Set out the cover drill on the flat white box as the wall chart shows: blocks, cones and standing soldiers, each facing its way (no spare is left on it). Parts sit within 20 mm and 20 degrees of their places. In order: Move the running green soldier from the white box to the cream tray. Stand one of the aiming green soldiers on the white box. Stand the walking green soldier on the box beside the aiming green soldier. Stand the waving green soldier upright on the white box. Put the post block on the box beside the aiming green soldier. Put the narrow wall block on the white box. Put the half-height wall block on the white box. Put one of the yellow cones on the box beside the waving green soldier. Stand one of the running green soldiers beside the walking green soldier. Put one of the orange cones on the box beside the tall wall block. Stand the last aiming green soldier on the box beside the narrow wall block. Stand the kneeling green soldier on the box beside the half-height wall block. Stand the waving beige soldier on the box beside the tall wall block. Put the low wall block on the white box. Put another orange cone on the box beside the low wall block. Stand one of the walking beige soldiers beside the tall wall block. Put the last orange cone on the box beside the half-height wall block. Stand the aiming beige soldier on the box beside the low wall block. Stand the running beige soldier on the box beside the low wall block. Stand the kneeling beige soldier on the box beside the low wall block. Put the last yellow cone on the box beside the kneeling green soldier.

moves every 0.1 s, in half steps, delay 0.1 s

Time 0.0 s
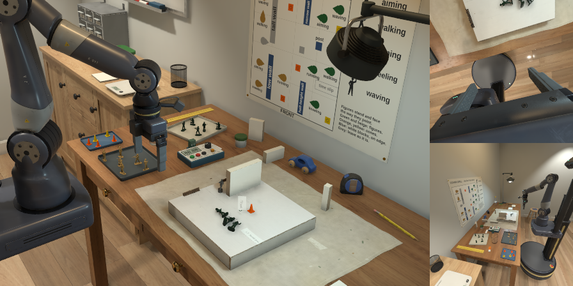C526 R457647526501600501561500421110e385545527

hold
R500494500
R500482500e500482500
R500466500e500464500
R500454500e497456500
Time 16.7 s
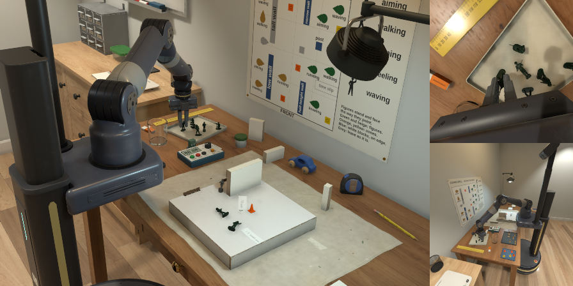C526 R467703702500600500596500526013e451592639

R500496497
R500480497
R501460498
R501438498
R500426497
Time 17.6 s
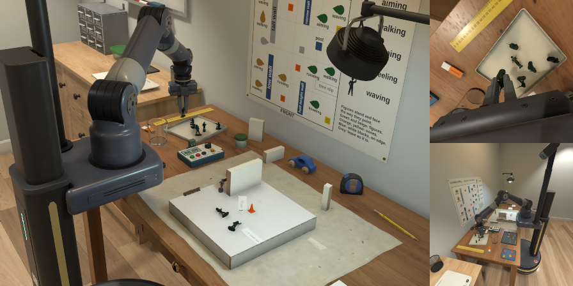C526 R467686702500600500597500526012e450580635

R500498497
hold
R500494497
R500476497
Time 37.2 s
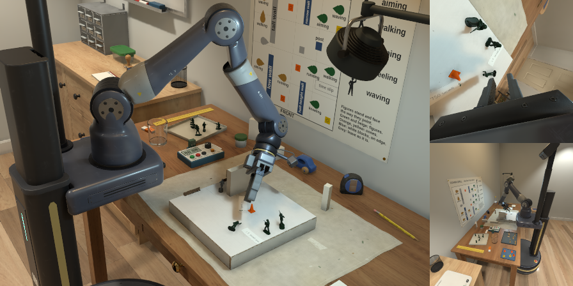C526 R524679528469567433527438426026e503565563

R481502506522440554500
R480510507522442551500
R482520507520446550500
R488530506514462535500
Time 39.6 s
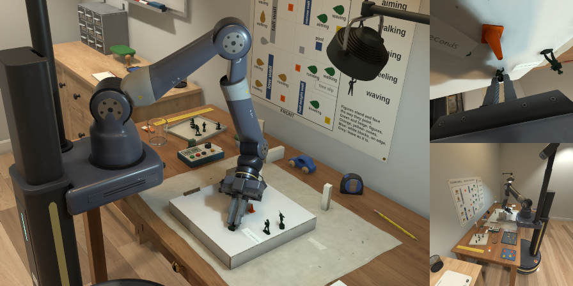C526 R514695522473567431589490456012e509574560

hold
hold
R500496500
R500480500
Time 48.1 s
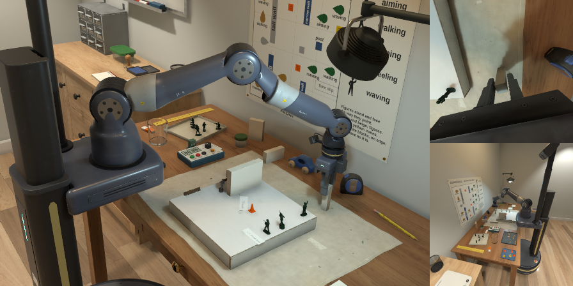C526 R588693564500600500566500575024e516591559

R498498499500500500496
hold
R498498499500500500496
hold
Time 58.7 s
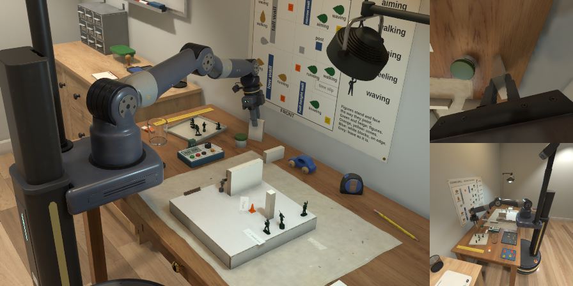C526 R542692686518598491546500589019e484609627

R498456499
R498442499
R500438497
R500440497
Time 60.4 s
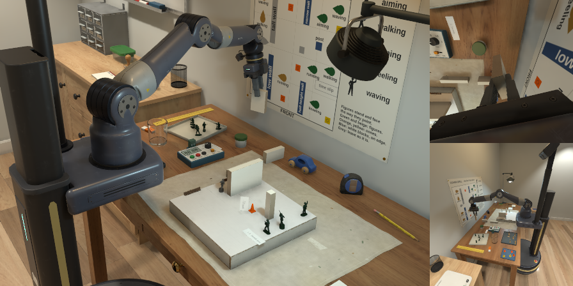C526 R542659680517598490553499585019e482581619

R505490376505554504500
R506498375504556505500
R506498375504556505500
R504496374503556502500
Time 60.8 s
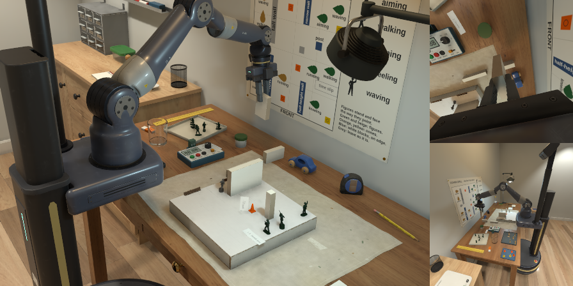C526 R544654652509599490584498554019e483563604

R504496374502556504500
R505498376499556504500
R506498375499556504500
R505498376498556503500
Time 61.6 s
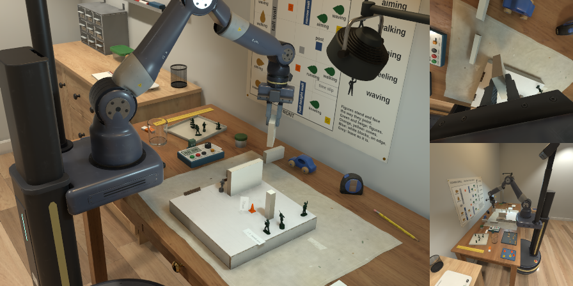C526 R547654598495599489596502471019e485549577

R503500378493554502500
R503506378493554502500
R505516389493550502500
R504538411493540502500
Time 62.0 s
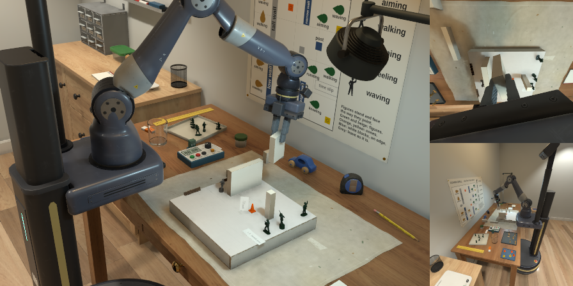C526 R548654575488599489579502439019e488548565

R502558434493528502500
R500568463494516501500
R500572483498508499500
R498566493
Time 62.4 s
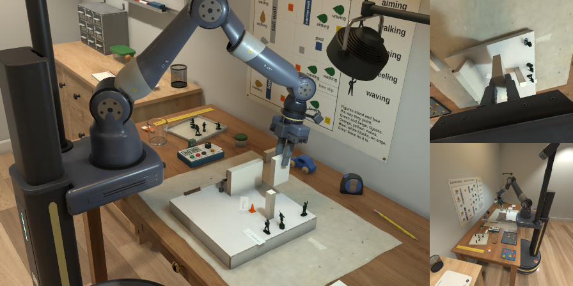C526 R549664557483598488559501419019e495554558

R497556498
R499538502498500499500
R499522502
R500508500500500500500
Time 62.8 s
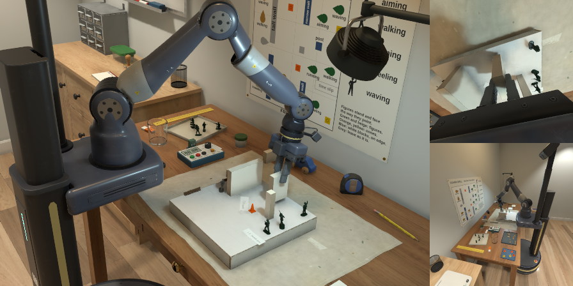C526 R549678555483598488557500418019e501561558

R498502499500500500510
R498498499500500500508
hold
hold
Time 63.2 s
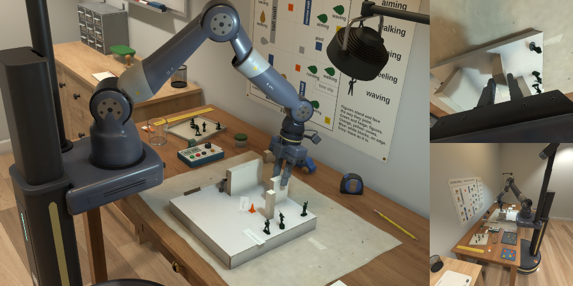C526 R549680555483598488557500418028e501562559

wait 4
R497500500
hold
R497500500
hold
hold
hold
R500496500
R503478502
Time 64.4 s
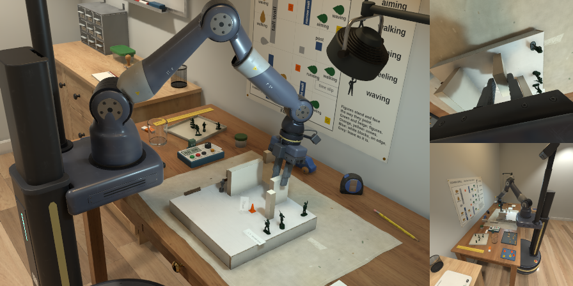C526 R549680556483598488557500418027e501562559

R506460505
R504456505
R502462507
R503474522
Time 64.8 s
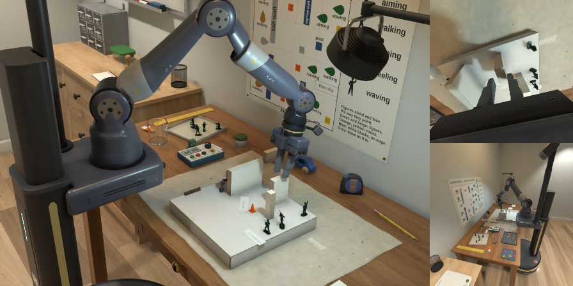C526 R550674556483598488557500418027e499559559

R504486545
R507494578
R508498603500498500503
R510500617
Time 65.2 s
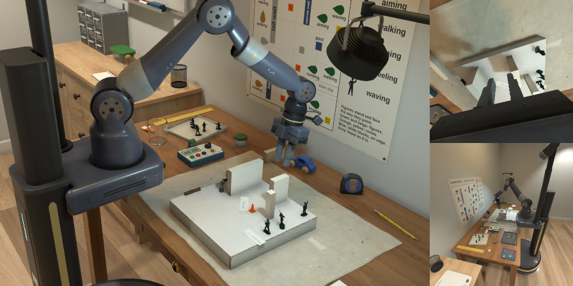C526 R551670566483598488557500418027e498558564

R511500623500498500504
R511500626
R511500626
R511500623
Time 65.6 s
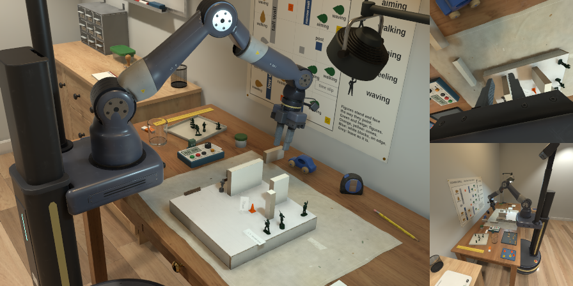C526 R554670597483598487559500419032e499564578

R511500626501498498504
R511500623
R511502623
R510516614
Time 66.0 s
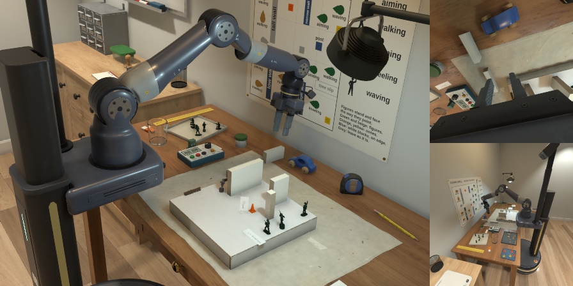C526 R557670624483598487559499420036e500575592

R507532598
R506552572503498500500
R504566545
R503560520
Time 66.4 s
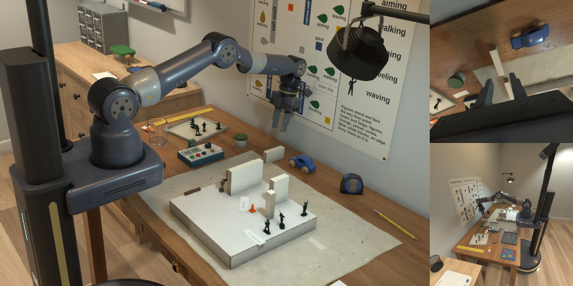C526 R558679644483598487560500420036e502594604

R500548507
R500526500
hold
hold
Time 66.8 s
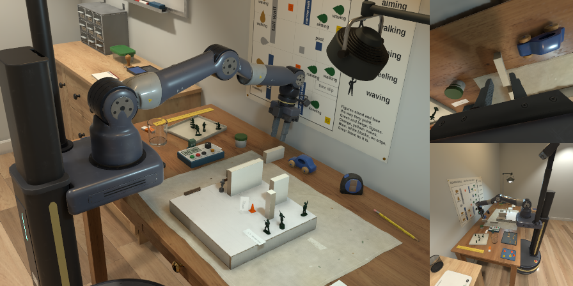C526 R558688646483598487560500420036e503604606

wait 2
R498498499
R495510496500500500496
R490532493
R487552490500502500500
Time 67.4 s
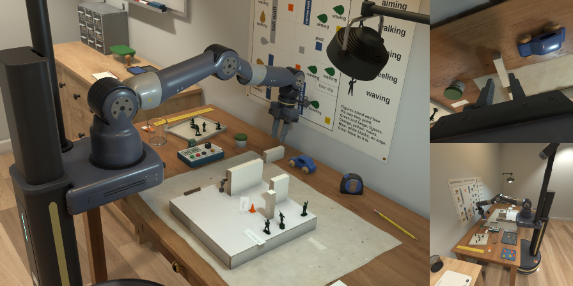C526 R558689645483598488560500420032e503604606

R486560489
R488556489
R492540491
R494522495
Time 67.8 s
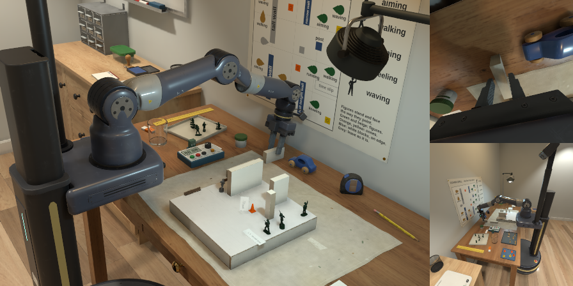C526 R556702644483598488559500420032e503608606

R497508498
hold
hold
R498498499500500500496
hold
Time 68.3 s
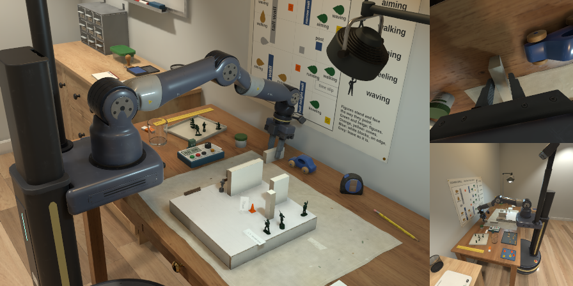C526 R555704643483598488559500420032e503609606

R498498499500500500496
hold
R500498497500500500496
hold
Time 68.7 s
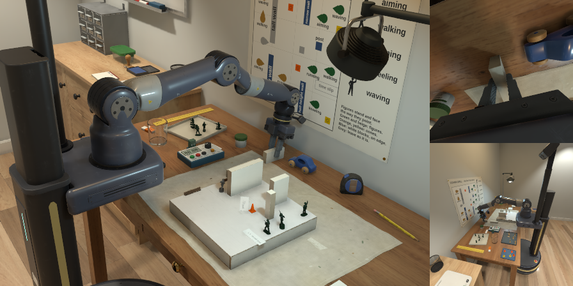C526 R555704643483598488559500420024e503609606

R498498499500500500496
hold
hold
hold
R501492498
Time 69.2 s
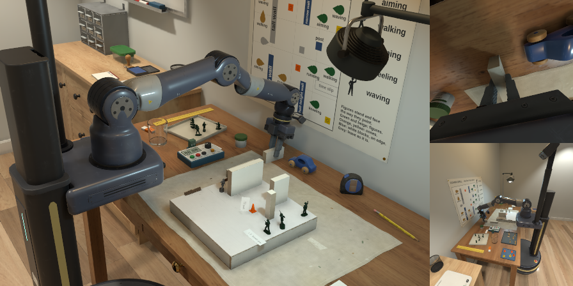C526 R555704643483598487559500420019e503609606

R501480498
R498464499
R498450499
R500440500
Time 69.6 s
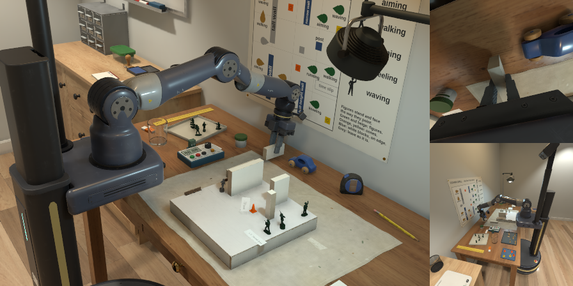C526 R555700643483598488559500420019e503606606

R498438499
R498448499
R498462499
R500478497
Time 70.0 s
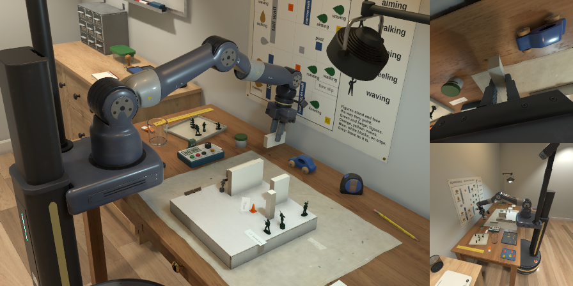C526 R555687643483598488559500420019e502597605

hold
hold
hold
R498476499
R498450496
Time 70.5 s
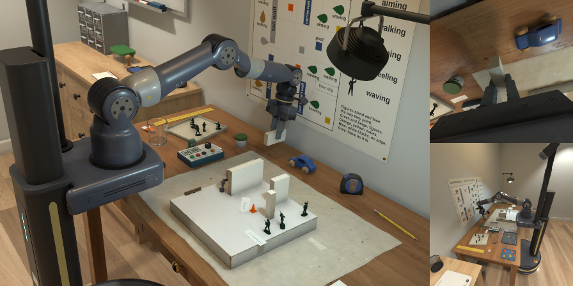C526 R555685643483598488559500420019e502596605

R494426485
R486420465
R475430437
R463450413
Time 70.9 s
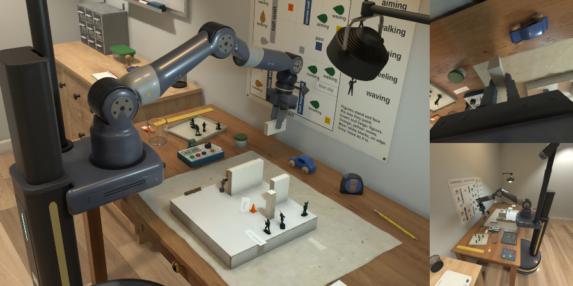C526 R554674641483598488559500420019e499584602

R456472395
R453488388
R451496384
R451498384
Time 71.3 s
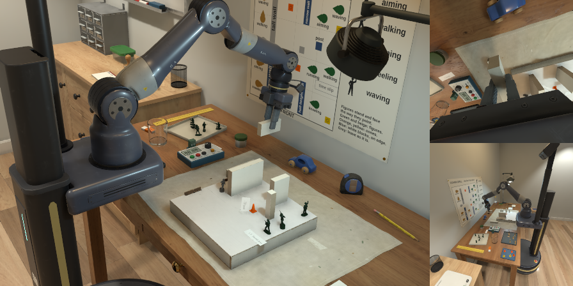C526 R546665622484598488559500420019e493563590

R450498383
R451496384500502500500
R451496384
R451498384
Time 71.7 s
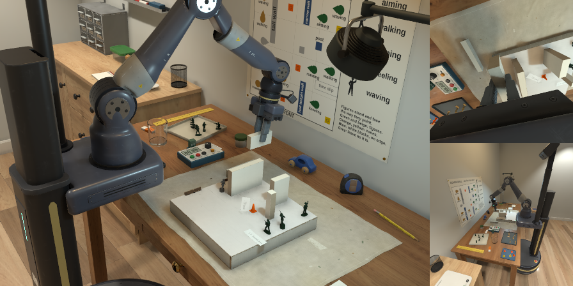C526 R535665594484598488559500419019e487551577

R452498387499500502500
R451498384
R451498384
R452498387
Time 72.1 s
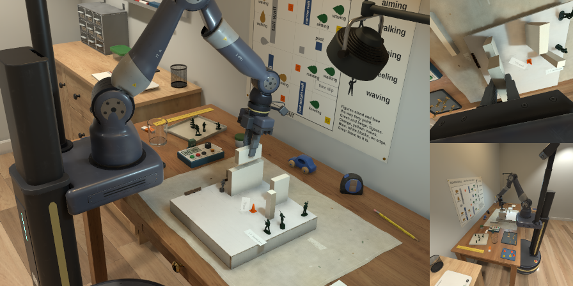C526 R524665568483598488558500419019e482543564

R451498384
R453500385
R455506389
R457514396
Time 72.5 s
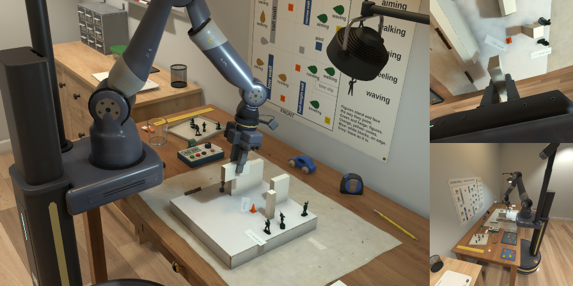C526 R514665543483598488558500419019e476539552

R464536414
R474558438
R486572465500502500500
R496574482
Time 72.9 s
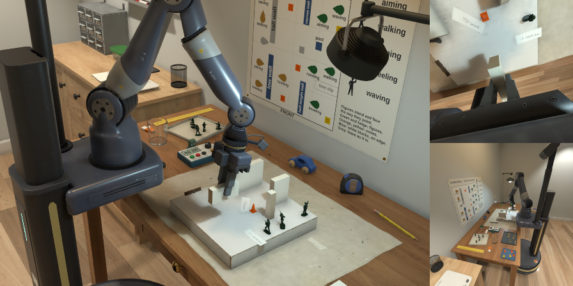C526 R506673524483598488558500419019e478541541

R498568493
R498556499
R500540500
R500524500
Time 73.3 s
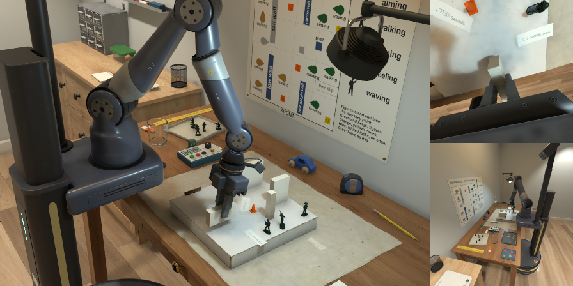C526 R505688522483598488557500418019e489551536

R499510502
R499502502500500500510
R500498500500500500508
hold
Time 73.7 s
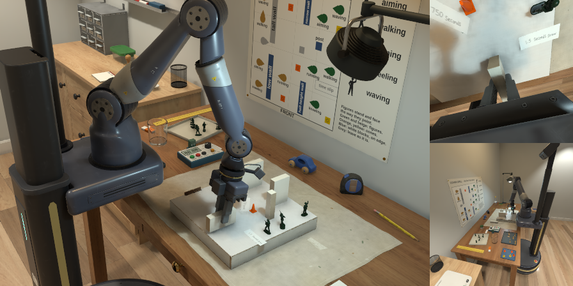C526 R505691522483598488557500418023e492553536

hold
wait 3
R499496502
R502480504
R506462505
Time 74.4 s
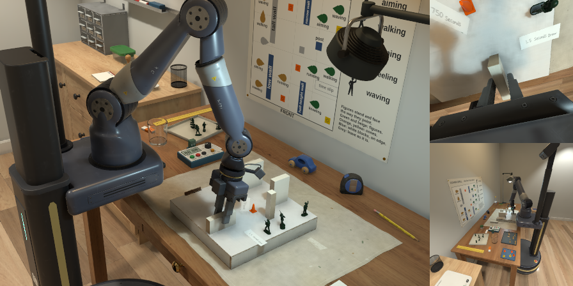C526 R506691522483598488557500418027e492553536

R505458504
R502464507500498500500
R493476520500496500500
R480488537502492501500
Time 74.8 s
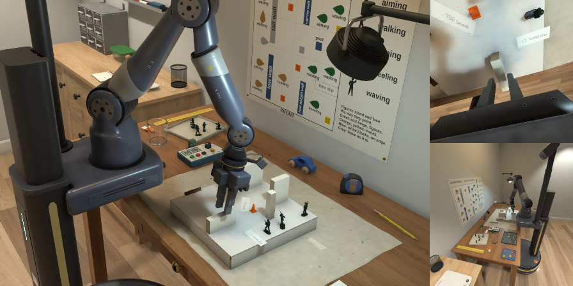C526 R507683523483598488558500418027e486548538

R465496564504484501500
R454498585506478499500
R446498599506476499500
R443500607507474500500
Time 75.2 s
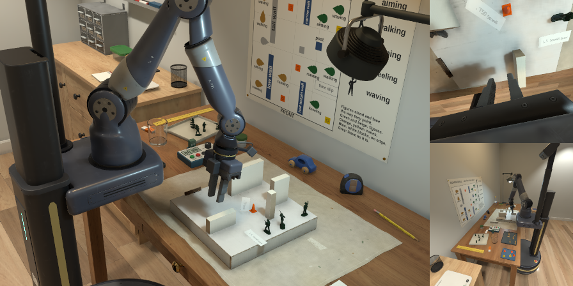C526 R501681533484598488565501424027e483544546

R441500610506474502500
R441500610507474500500
R441500610507474500500
R442500609507474500500
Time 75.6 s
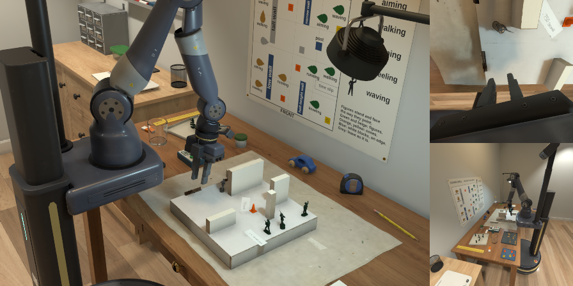C526 R487681560487599489580504440027e479541563

R442500612507472500500
R442500612507472500500
R442500609507474500500
R440500608507474500500
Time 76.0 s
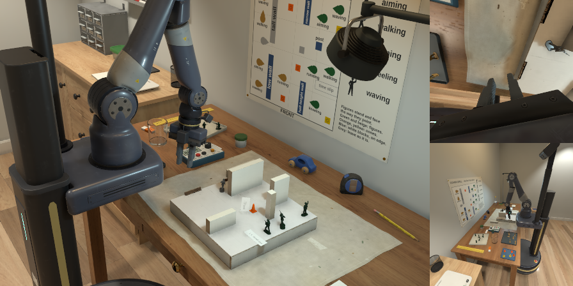C526 R475682584489599490590506458027e470540582

R439502606507472500500
R437502605507472500500
R434500606507472500500
R430500605507472500500
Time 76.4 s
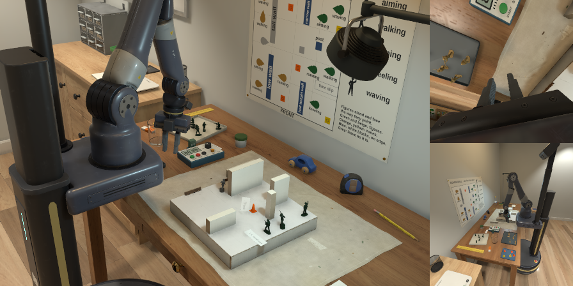C526 R463682604491599492597507475027e457541596

R427500602507470500500
R426500600507470500500
R423500597504468501500
R420500598506468499500
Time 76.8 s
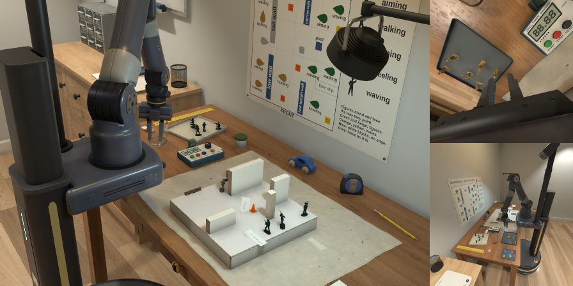C526 R445682629494600494600506500027e443544606

R418500594506468499500
R415500591506468499500
R413502590506468499500
R414500588506468499497
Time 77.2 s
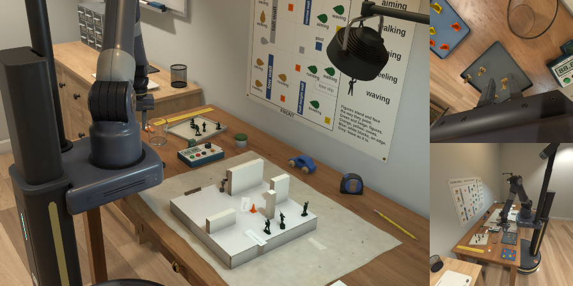C526 R427682649496600496597505524027e429548614

R416500590506468499500
R414500588503466500500
R416502587503468500500
R418508584504470498500
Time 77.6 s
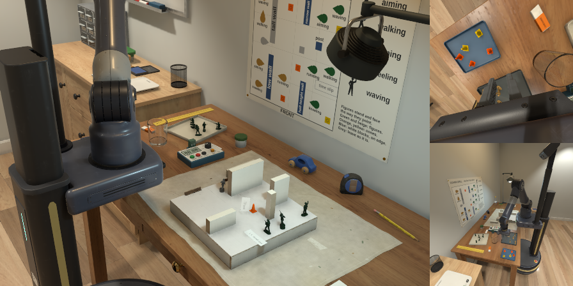C526 R408682669498600498588503548024e418556620

R429522572504474498500
R443536557504478498500
R467540535503486500500
R486536515502494501500
